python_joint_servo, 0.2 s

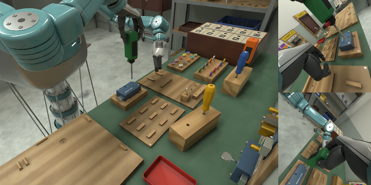R joints 81 16 -74 111 62 -73 30, 399 76 1075, 1 1 -100, 47 88 1, 35, tips 17 20 125, 20 70 126, 3 71 125. L joints 37 34 -35 87 82 -65 -54, 488 148 897, 5 -19 -98, -26 94 -20, 4, tips 17 -33 106, 18 -61 108, 7 -43 74. Torso joints 364. Base. Camera 646 -538 1317, -27 74 -61, 95 32 -3
right.servo_j([1.409, 0.271, -1.295, 1.931, 1.083, -1.277, 0.527])
right.gripper.move(0.035)
right.move_thumb(0.017, 0.020, 0.125)
right.move_index(0.020, 0.070, 0.126)
right.move_middle(0.003, 0.071, 0.125)
left.servo_j([0.641, 0.593, -0.614, 1.512, 1.433, -1.139, -0.949])
left.gripper.move(0.004)
left.move_thumb(0.017, -0.033, 0.106)
left.move_index(0.018, -0.061, 0.108)
left.move_middle(0.007, -0.043, 0.074)
torso.move(0.364)
base.move(0.000, 0.000, 0.000)

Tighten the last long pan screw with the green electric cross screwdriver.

right.servo_j([1.436, 0.254, -1.314, 1.949, 1.002, -1.350, 0.722])
right.gripper.move(0.021)
right.move_thumb(0.016, 0.055, 0.113)
right.move_index(0.019, 0.046, 0.117)
right.move_middle(0.004, 0.059, 0.121)
left.servo_j([0.642, 0.594, -0.613, 1.515, 1.433, -1.140, -0.947])
left.move_middle(0.006, -0.043, 0.074)
